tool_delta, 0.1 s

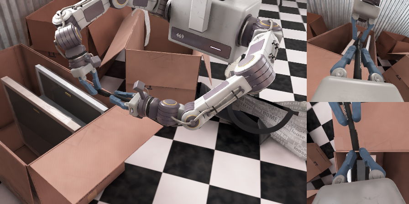R -167 536 725, 39 90 -19, -44 0 -90, 8. L -95 536 687, -90 6 44, 44 0 90, 10. Camera 1106, 2 63 78, 100 -4 0

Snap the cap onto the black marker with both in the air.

R510500504500501500501 L501502506500500500490
